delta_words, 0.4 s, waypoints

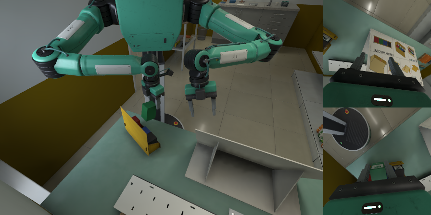R -41 503 588, 5 100 4, 62 0 -79, 44. L 160 443 459, 20 94 -27, 96 -25 -16, 71. Base. Camera 672, -1 67 74, 100 1 0

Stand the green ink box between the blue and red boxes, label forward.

R down 6 away 1 ccw 1 close 10 L right 0 B500500500
